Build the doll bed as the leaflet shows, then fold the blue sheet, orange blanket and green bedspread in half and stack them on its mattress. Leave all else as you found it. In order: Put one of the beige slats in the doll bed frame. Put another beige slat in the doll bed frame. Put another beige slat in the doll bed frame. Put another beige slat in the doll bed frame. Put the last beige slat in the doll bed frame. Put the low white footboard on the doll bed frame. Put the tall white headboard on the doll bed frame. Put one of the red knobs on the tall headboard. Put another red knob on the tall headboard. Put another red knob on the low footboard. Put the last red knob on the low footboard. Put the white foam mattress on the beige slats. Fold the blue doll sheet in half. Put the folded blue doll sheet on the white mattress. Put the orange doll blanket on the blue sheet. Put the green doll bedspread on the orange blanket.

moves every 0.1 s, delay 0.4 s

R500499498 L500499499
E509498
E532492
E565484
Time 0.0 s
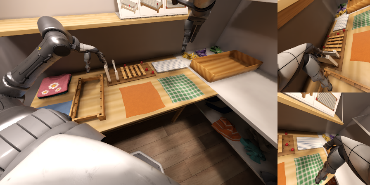C549 R556549371500600500548500588104t509490633i525612635m507613635r489613631e603510285 L435582374500600500452500412104t509510633i525388635m506387635r489387631e364576303 E528549

E598476
E623469
E635466
E633467
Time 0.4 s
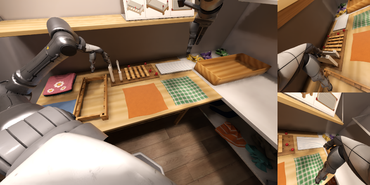C548 R572550363500600500558500581104t509490633i525612635m507613635r489613631e609510272 L452582380500600500442500418104t509510633i525388635m506387635r489387631e373576318 E535547

E617471
R500499498 E590478
E554486
hold
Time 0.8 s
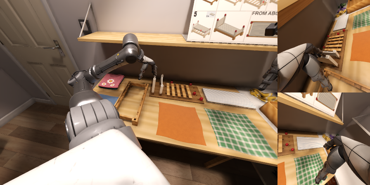C540 R630552303500600500592500539104t509490633i525612635m507613635r489613631e614513206 L537585380500600500408500461104t509510633i525388635m506387635r489387631e437579369 E567540

R499499499
hold
hold
hold
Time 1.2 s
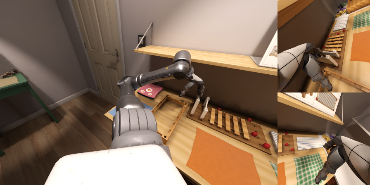C535 R646554259500600500600500509104t509490633i525612635m507613635r489613631e601514171 L581587360500600500400500491104t509510633i525388635m506387635r489387631e483581381 E584535

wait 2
R498500499501500501500
R495503501504501502500
R492506503507502505500
R488508505510502508500e503508494
R484510507514503511500e504510492
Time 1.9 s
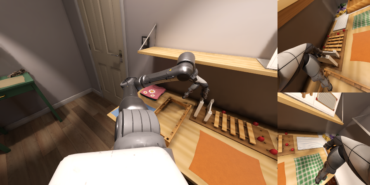C535 R646554257499600500600501508104t509490633i525612635m507613635r489613631e601515170 L583587360500600500400500492104t509510633i525388635m506387635r489387631e484581381 E585535

R480511509517505515500e505515489
R476510510520507519500e506520487
R472507511522510523500e506523484
R470503510524512528500e506526482
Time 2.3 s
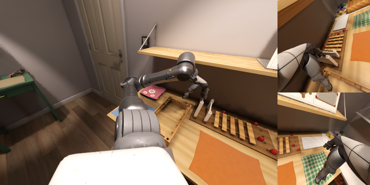C535 R641558261488598515599511505104t509490633i525612635m507613635r489613631e602518167 L583587360500600500400500492104t509510633i525388635m506387635r489387631e484581381 E585535

R468497509526514532500e505529478
R469490506527517537500e503531474
R472483503526520543500e502535475
R478476499525522548500e500537473
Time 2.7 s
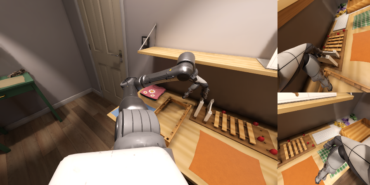C535 R629561268463579548590543500104t509490633i525612635m507613635r489613631e604527159 L583587360500600500400500492104t509510633i525388635m506387635r489387631e484581381 E585535

R486467496525522551500e497534471
R495457496526522554500e496532475
R505447501528522555500e497529483
R516442507527521550500e499519495
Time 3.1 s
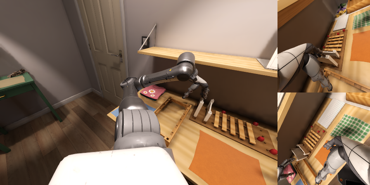C535 R616552271451524584549587504104t509490633i525612635m507613635r489613631e604541147 L583587360500600500400500492104t509510633i525388635m506387635r489387631e484581381 E585535

R524444509526520545500e500511502
R531451507524521543500e502508505 L499499499
R538461501522521544500e502508507 Le501499501
R543476496520521546500
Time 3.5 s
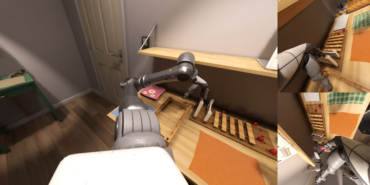C535 R620528273489461591481591537104t509490633i525612635m507613635r489613631e603550140 L583587360500600500400500492104t509510633i525388635m506387635r489387631e484581381 E585535

R546491493517521548500
R545507490515522548500e503505508
R542523488512523549500e503505509
R535538486509523548500e503505509
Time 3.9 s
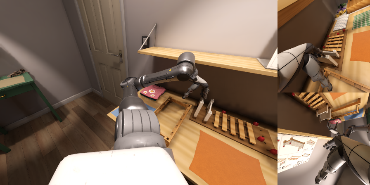C535 R639510274549447569450548572104t509490633i525612635m507613635r489613631e604551142 L583586360500600500400500492104t509510633i525388635m506387635r489387631e484580381 E585535

R526550484506523547500e503503508
R518560479503524547500e502503507
R511569467500525546500e501506501 L499498499
R507575448496524545500e496509486
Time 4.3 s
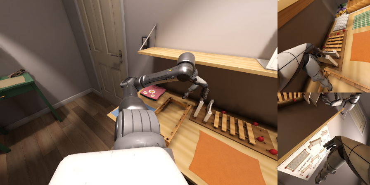C535 R660522268592490538462497592104t509490633i525612635m507613635r489613631e605553145 L583587360500600500400500492104t509510633i525388635m506387635r489387631e484581381 E585535

R506573429494519540500e490515469
R503565418495512535500e483521456
R497557417497507531500e478518451
R489549423498504527500e475516453
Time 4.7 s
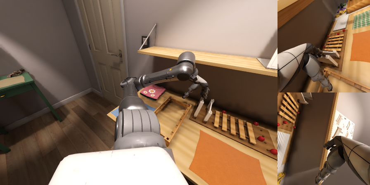C535 R666554251584554504505484599104t509490633i525612635m507613635r489613631e604556143 L583586359500600500400500492104t509510633i525388635m506387635r489387631e484580381 E585535

R481542430499502525500e474514458
R476534438500501523500e473509461
R473528445501500520500e474506466
R471522452502499517500e474504469
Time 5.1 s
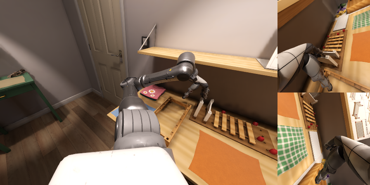C535 R663582217551586492523496597104t509490633i525612635m507613635r489613631e594565123 L582586360500600500400500492104t509510633i525388635m506387635r489387631e484580381 E585535

R471517460502498515500e476502474
R473513466502498514500e479501479
R475509472502498512500
R479505478502498509500
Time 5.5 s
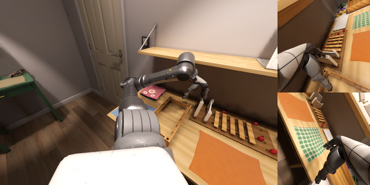C535 R651595193523597494523500597104t509490633i525612635m507613635r489613631e581568106 L583586360500600500400500492104t509510633i525388635m506387635r489387631e484580381 E585535

R482503482502499507500
R486502487502499506500
R490501492501499504500
R495500495
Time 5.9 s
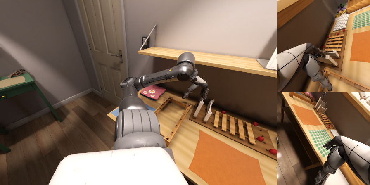C535 R639600181506600498519501598104t509490633i525612635m507613635r489613631e572568098 L583587360500600500400500492104t509510633i525388635m506387635r489387631e484581381 E585535

hold
hold
hold
hold
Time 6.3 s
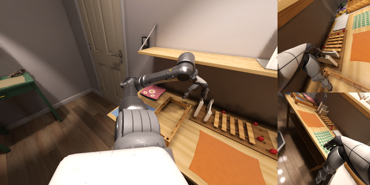C535 R634601177500600500518500598104t509490633i525612635m507613635r489613631e569568095 L583587360500600500400500492104t509510633i525388635m506387635r489387631e484581381 E585535

hold
R498498499
hold
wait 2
B500500501
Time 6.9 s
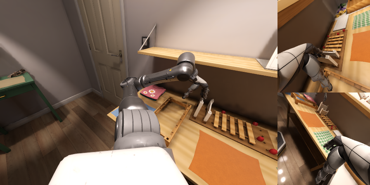C535 R634601177500600500518500598104t509490633i525612635m507613635r489613631e569567095 L583587360500600500400500492104t509510633i525388635m506387635r489387631e484581381 E585535

B500500507
B500500518
B500500530
B500500540
B500500549
B500500557
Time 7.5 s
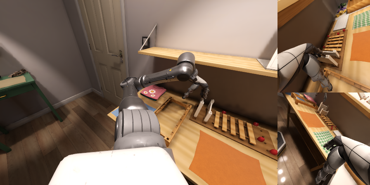C535 R634601177500600500518500598104t509490633i525612635m507613635r489613631e570567096 L583587360500600500400500492104t509510633i525388635m506387635r489387631e483580382 E585535

B500500565
B500500571
B500500575
B500500576
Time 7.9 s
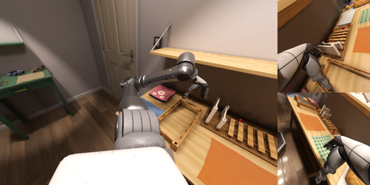C535 R634601177500600500518500598104t509490633i525612635m506613635r489613631e572567097 L583587360500600500400500492104t509510633i525388635m506387635r489387631e480581381 E585535

B500500577
B500500576
B500500573
B500500569
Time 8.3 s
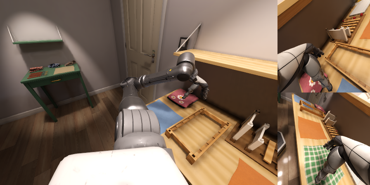C535 R634601177500600500518500598104t509490633i525612635m506613635r489613631e573567097 L583587360500600500400500492104t509510633i525388635m506387635r489387631e480581381 E585535

B500500563
B500500556
B500500546
B500500536
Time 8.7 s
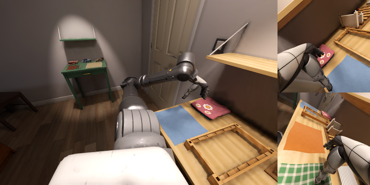C535 R634601177500600500518500598104t509490633i525612635m507613635r489613631e572567097 L583587360500600500400500492104t509510633i525388635m506387635r489387631e480581381 E585535

B500500526
B500500515
hold
hold
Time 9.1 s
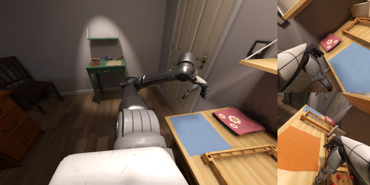C535 R634601177500600500518500598104t509490633i525612635m507613635r489613631e570567095 L583587360500600500400500492104t509510633i525388635m506387635r489387631e482581381 E585535

hold
hold
hold
E496501
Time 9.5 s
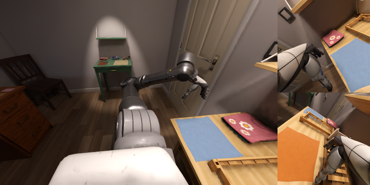C535 R634601177500600500518500598104t509490633i525612635m507613635r489613631e569567094 L583587360500600500400500492104t509510633i525388635m506387635r489387631e484581381 E585535

E480503
E454506
E422509
E393512
E368515
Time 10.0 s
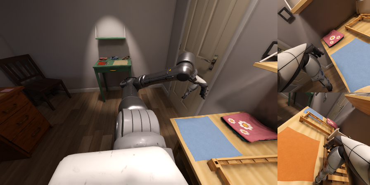C535 R635601180500600500516500599104t509490633i525612635m507613635r489613631e572567096 L580587362500600500401500490104t509510633i525388635m506387635r489387631e481580381 E584535

E351518
E344519
E345518
E355517
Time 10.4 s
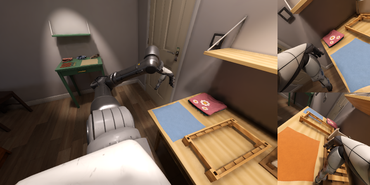C538 R644600239500600500475500597104t509490633i525612635m507613635r489613631e619566137 L520586384500600500413500451104t509510633i525388635m506387635r489387631e421579362 E560538

E374515
E400512
E433508
hold
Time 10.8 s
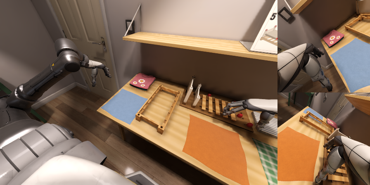C543 R605598329500600500420500560104t509490633i525612635m507613635r489613631e650565233 L419584364500600500463500407104t509510633i525388635m506387635r489387631e356578286 E521542

hold
hold
hold
hold
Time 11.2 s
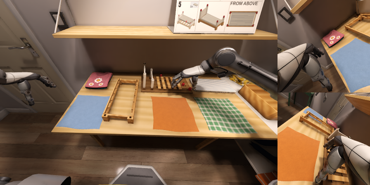C545 R564597360500600500404500529104t509490633i525612635m507613635r489613631e639564286 L377583328500600500497500400104t509510633i525388635m506387635r489387631e345577233 E501545

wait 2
R501501502500499500500t500501500r500498500
R502503504500498500500t500508502i500495501m500497500r500494500
R504504508500497500500t500501500i500499500m500499500r500499500
R505505511500497500500t500503500i500497500m500496500r500497500
R505507513500496500500t501503500i500496500m500493500r500496500
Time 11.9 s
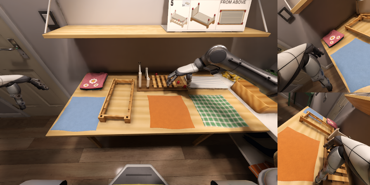C545 R562598362500600500404500527104t509490633i525612635m507613635r489613631e638564289 L375583326500600500499500400104t509510633i525388635m506387635r489387631e345577230 E500545

R505507513500495500500t501506500i500493500m500490500r500493500
R505507513500495500500t501508500i500491500m500489500r500492500
R505507514501495500500t501509500i500491500m500489500r500491500
R506508514501496500500t502510500i500490500m500489500r500490500
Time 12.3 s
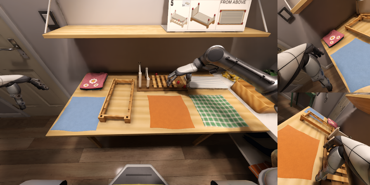C545 R564600366500600500403500522099t509494634i525609635m506610635r489609631e636566293 L375583326500600500499500400104t509510633i525388635m506387635r489387631e345577230 E500545

R506508513500496500500t502510500i500490500m500495500r500489500
R505507513500495499500t502511500i500489500m500495500r500489500
R505507514501495499500t502510500i500496500m500494500r500495500
R505507514501495500500t502510500i500495500m500491500r500495500
